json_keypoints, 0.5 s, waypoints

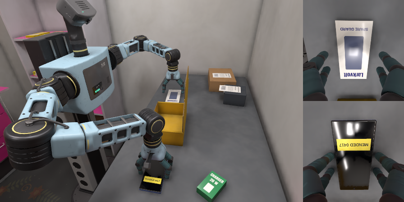R 439 -240 793, 0 0 -100, -100 -6 0, 81, tips 19 -46 131, 19 51 131, -19 51 131, -19 -51 131. L 395 338 830, 1 0 -100, 100 7 1, 103, tips 19 60 131, 19 -59 131, -19 -60 131, -19 60 131. Base. Camera 593 -657 1342, -29 82 -50, 95 29 -7
{"right": {"points": [439.0, -240.2, 913.0, 489.9, -237.5, 793.2, 389.0, -243.3, 792.9], "thumb": [18.8, -46.3, 130.7], "index": [18.6, 51.0, 130.7], "middle": [-18.6, 51.2, 130.6], "ring": [-18.6, -51.1, 131.0]}, "left": {"points": [394.3, 337.4, 949.7, 456.5, 342.5, 830.2, 333.9, 333.4, 829.2], "thumb": [18.6, 59.7, 131.4], "index": [18.6, -59.4, 131.5], "middle": [-18.6, -60.1, 131.1], "ring": [-18.6, 60.0, 131.2]}, "base": [0.0, 0.0, 0.000]}

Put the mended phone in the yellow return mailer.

{"right": {"points": [439.1, -240.9, 908.6, 476.8, -238.8, 788.6, 401.2, -243.1, 788.6], "thumb": [18.8, -24.3, 128.7], "index": [18.6, 19.4, 128.5], "middle": [-18.6, 19.2, 128.4], "ring": [-18.6, -20.1, 129.0]}, "left": {"points": [394.8, 336.9, 949.8, 457.2, 342.1, 830.2, 334.1, 333.0, 829.3], "thumb": [18.6, 59.9, 131.3], "index": [18.6, -59.7, 131.3], "middle": [-18.6, -60.5, 131.2], "ring": [-18.6, 60.6, 131.4]}, "base": [0.0, -0.1, 0.000]}
